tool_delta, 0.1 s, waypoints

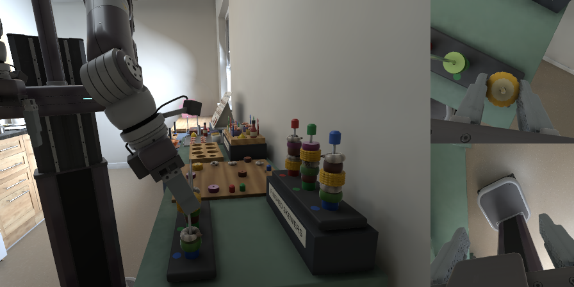R -424 86 451, 0 100 0, -94 0 -34, 94. L -58 183 373, 38 91 16, 35 2 -94, 40. Base. Camera 317, -1 23 97, 100 4 0

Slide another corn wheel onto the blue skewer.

R500500500500500500500 L482501541498500500496 B500500500
